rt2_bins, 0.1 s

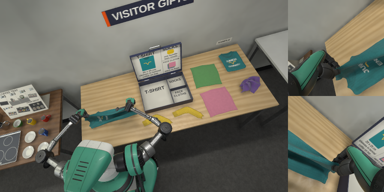R 555 -206 918, 1 0 -100, 100 -1 1, 0, tips 15 36 125, 22 51 126, 5 51 125, -13 47 122, -28 49 109. L 558 209 937, 1 0 -100, -100 -1 -1, 1, tips 15 -37 125, 20 -53 126, 3 -53 126, -13 -47 122, -27 -49 110. Base. Camera -131 -415 2270, 48 4 -87, -20 -97 -16

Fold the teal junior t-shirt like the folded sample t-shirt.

0 123 128 132 128 128 128 255 128 128 128 128 128 128 128 128 128 128 128 128 128 128 128 122 128 133 128 128 128 255 128 128 128 128 128 128 128 128 128 128 128 128 128 128 128 128 128 128
